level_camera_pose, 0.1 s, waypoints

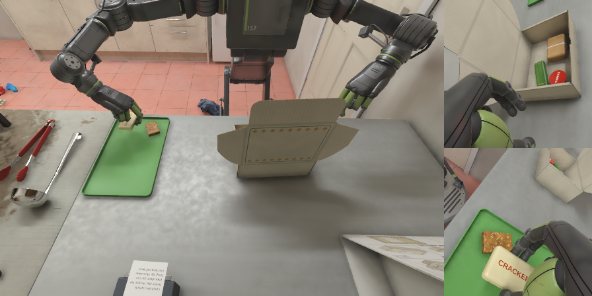R -320 513 546, -1 100 0, 99 1 -11, 44, tips 15 16 124, 24 74 125, 7 75 125, -10 41 57, -21 40 52. L 373 414 495, -1 100 -3, 83 2 56, 36, tips 15 -21 125, 24 -72 125, 6 -72 125, -10 -40 66, -21 -39 59. Base. Camera 588, 0 77 63, 100 -1 0
R420628387499600500599501489044t500500500i500500500m500500500r500500500l500500500 L593603374499600497583502556036t500500500i500500500m500500500r500500500l500500500 B500500500

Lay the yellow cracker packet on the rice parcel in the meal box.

R432619383499600500595501469029t501509499i500496499m500496499r499501499 L593603374499600497583503555035i499499499
